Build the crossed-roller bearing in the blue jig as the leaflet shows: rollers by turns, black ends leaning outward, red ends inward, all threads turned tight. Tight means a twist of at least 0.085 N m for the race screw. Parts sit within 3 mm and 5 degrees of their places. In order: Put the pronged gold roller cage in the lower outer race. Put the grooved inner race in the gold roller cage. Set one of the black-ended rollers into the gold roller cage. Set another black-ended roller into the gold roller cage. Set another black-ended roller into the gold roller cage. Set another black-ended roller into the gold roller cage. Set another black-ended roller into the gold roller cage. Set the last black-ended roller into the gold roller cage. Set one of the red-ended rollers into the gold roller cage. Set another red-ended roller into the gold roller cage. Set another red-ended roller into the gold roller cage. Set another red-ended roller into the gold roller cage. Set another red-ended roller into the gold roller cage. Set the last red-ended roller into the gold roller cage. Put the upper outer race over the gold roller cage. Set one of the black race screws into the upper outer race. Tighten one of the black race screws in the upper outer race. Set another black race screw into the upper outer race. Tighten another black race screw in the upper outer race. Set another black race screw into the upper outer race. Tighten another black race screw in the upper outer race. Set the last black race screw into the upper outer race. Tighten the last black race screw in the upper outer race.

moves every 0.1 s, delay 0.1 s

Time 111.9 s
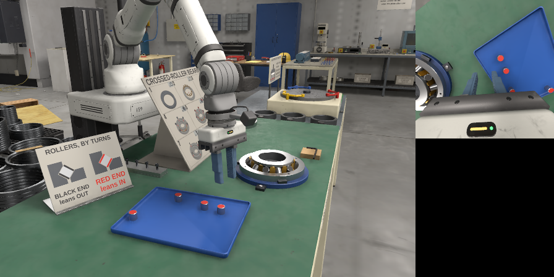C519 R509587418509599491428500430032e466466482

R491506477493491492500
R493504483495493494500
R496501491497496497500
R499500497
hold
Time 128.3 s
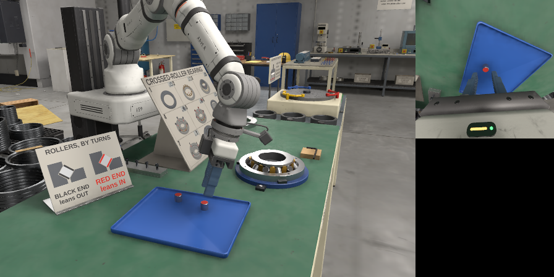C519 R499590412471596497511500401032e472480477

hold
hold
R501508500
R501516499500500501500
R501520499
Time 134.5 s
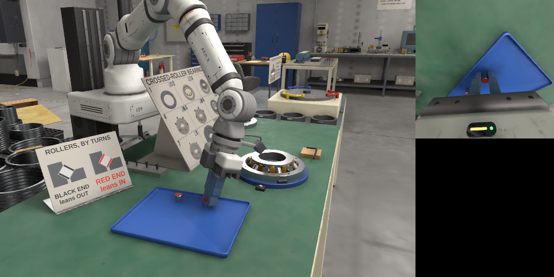C519 R500600415473595487542499409017e475480479

R501480502500500499500
R508468508501499497500
R516464516503498495500
R529474527505497491500
R538489537507497488500
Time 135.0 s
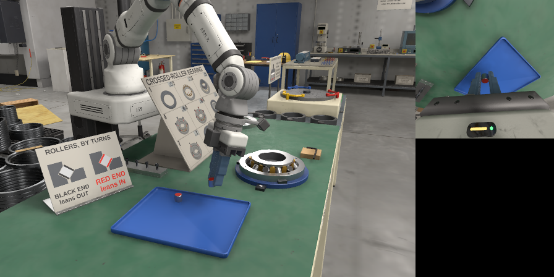C519 R505587420479597489543499410017e473471483

R543497541507496486500
R545499542508496485500
R545498543508496485500
R544499543508496485500
R545498543509496486500
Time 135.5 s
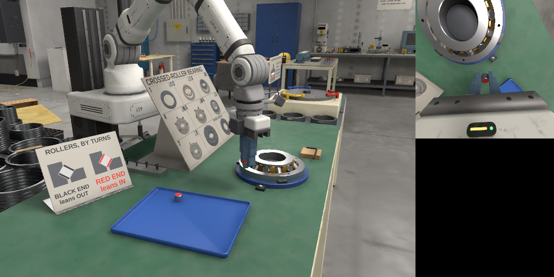C519 R527585442504600502550499413017e477464492

R545497542509496486500
R545498542509496486500
R544498543509496486500
R542497541509496486500
R539497537508497487500
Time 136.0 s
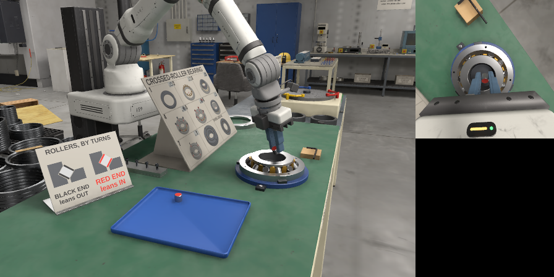C519 R550584464527595518556500417017e483463498

R530498529507497490500
R520498520505498494500
R510499509502499497500
R503500503
hold
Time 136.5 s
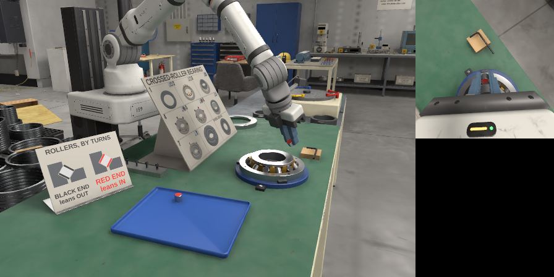C519 R562583475537589527559500419017e487465501

hold
hold
R499506499
R499512499
R499516498
R499516498500500499500
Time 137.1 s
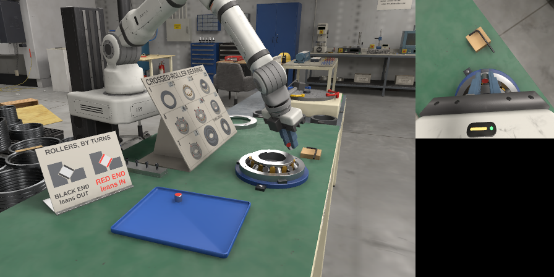C519 R562586475537589527559500419017e488467501

R498513498
R497509498500500500510
R498504499500500500507
hold
hold
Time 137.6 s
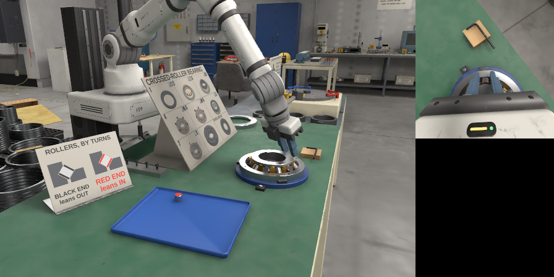C519 R561591474538588527559500419026e489470499

hold
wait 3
R501491501
R500483501500500501508
R488481494497497504500
R473486484495494507500
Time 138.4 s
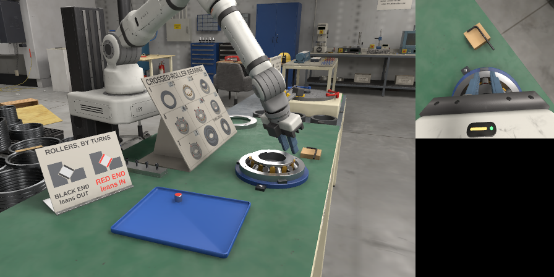C519 R561588475538589527559500419024e488468500

R460494475493492509500
R454501472492492510500
R452504471491491510500
R451505470491491510500
R451505469490491509500
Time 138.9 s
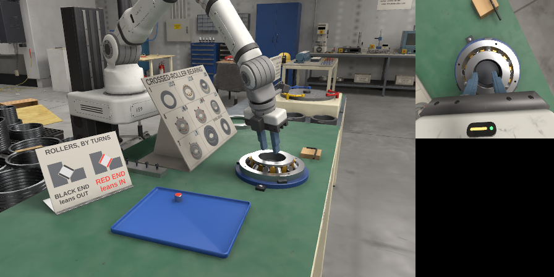C519 R541585462520596519569500428032e481462497

R451504469490491509500
R452503469490491509500
R452504469489491509500
R452504468489491509500
R452504469489491508500
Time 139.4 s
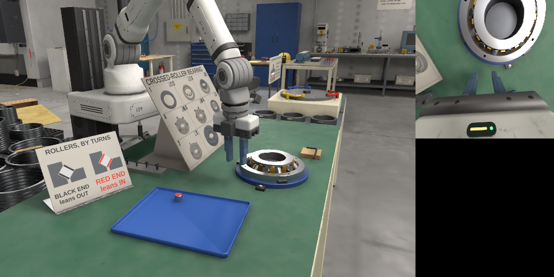C519 R516588446503600503580499440032e473459492

R453503468488491508500
R453503469488491507500
R456503470488491507500
R460503473489492506500
R470502479492494504500
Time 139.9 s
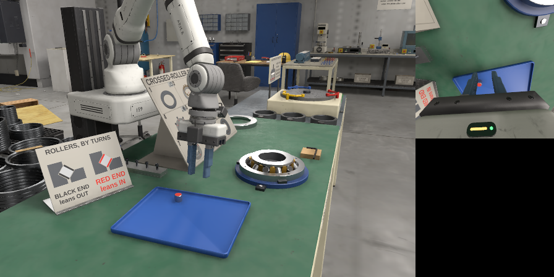C519 R491589429491598482589500454032e465457488

R479501486495496503500
R490500493497498502500
R497500498
hold
hold
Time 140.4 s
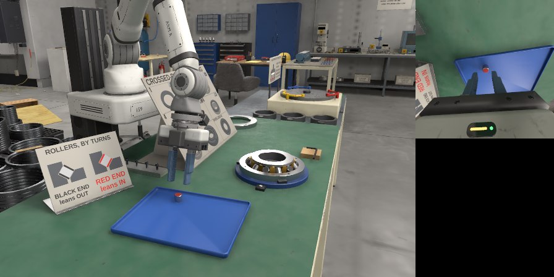C519 R482590422488596473592500460032e461457485

hold
R500508499
R501516498
R501520498499500499500
R501518498
R500514500
